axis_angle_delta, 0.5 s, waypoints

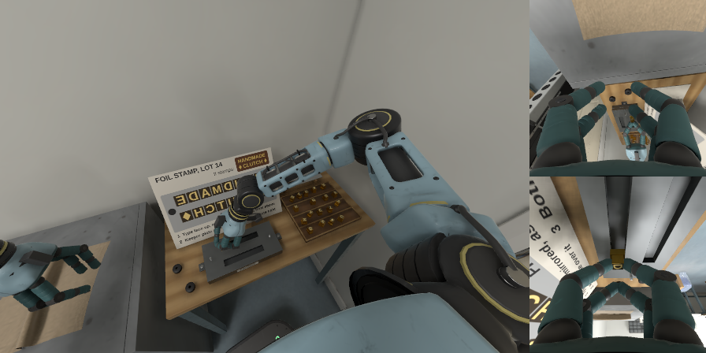R 407 -40 914, 5 47 -88, -100 10 0, 8, tips 19 -12 130, 19 13 131, -19 5 128, -19 -5 128. L 420 264 1019, -8 -28 -96, 96 -27 0, 33, tips 19 25 131, 19 -24 131, -19 -24 131, -19 24 131. Base. Head -28 45. Camera 125 -38 1455, 62 -34 -71, -48 -88 0

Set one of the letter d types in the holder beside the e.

right position: 0.0 0.3 -1.3; gripper: 0.0; thumb: 0.0 1.8 -0.8; index: 0.0 -3.2 -2.0; middle: 0.0 -2.3 -1.5; ring: 0.0 2.3 -1.5
left position: 0.0 0.0 0.0; gripper: 3.3; thumb: 0.0 -0.1 0.0; index: 0.0 0.0 0.0; middle: 0.0 0.0 0.0; ring: 0.0 0.0 0.0
base: 0.0 0.0 0.0
